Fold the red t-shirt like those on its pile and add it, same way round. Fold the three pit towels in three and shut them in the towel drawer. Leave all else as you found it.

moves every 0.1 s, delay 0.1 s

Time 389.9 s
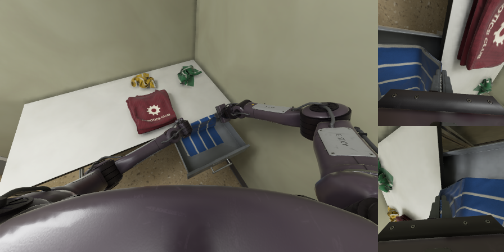C558 R545680384474582551536557427002e591575297 L487680357487584553455448573002e428616268 E500557

R498510501 L497510502
L498505501
R500500499
hold
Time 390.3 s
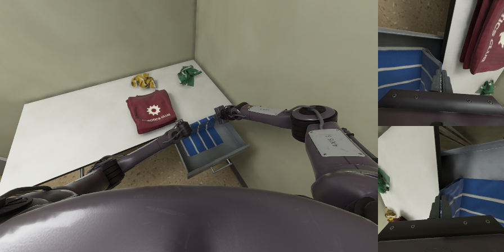C558 R545684385474582551537557427002e589577297 L486684358487584552456448573002e429616269 E500557

hold
R499499499
L499500499
hold
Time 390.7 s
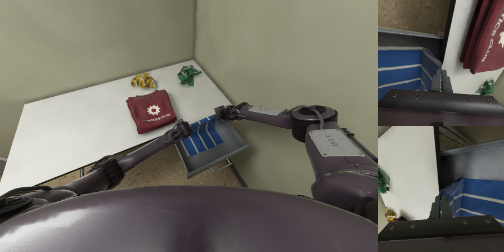C558 R545684385474582551537557427002e588578297 L486684358487584553456447573002e429616269 E500557

hold
hold
hold
hold
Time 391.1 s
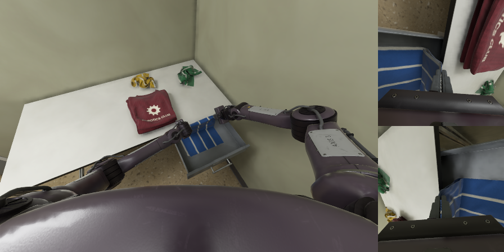C558 R545684385474582551537557427002e589578297 L487684358487584552456448573002e429616269 E500557

hold
hold
hold
R503504491499500499500 L503504492499500499500
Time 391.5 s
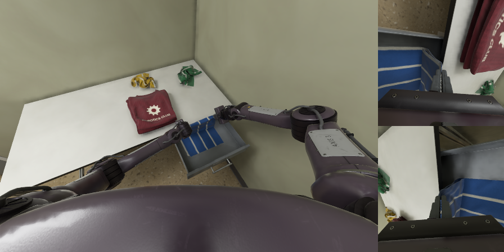C558 R545684385474582551537557427002e589578297 L487684358487584552456448573002e429616269 E500557

R507509484498500499500e501500499 L507509484498501499500
R509510481497500499500e503500498 L508511481497501499500
R508509482497500498500 L508511482497500498500
R508511482497500498500 L508512482497500498500
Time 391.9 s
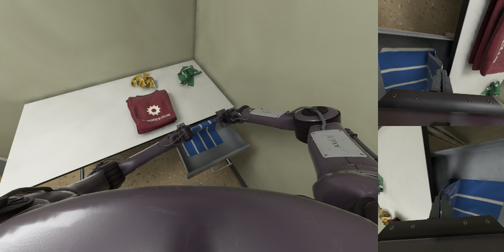C558 R548689378476585548538553424002e591577296 L490689351489586549455451575002e430617266 E500557

R507512483497500498500 L507512483497501498500
R507513483496500498500 L506513483496501498500
R507513483496500498500 L507513484496501498500
R507513483496500498500 L507513483496501498500
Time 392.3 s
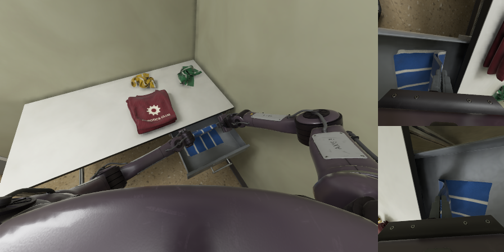C558 R551694372478587544539549422002e592579294 L493694345492589545455456578002e432619264 E500557

R507513483496500498500 L507513483496500498500
R507513484496500498500 L506514484496500498500
R507514485496500498500 L506515484496501498500
R506515485496500498500 L507515485496501498500
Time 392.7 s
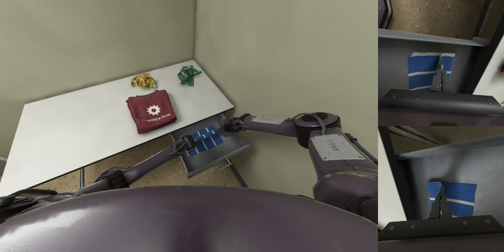C558 R555701364481591538540542419002e592581293 L497702337495592539454463581002e435621260 E500557

R506515485496500497500 L506515486496501498500
R506515486496500497500 L505516486496501498500
R506515486496500498500 L506516486497501498500
R505516485495500498500 L506515485497500498500
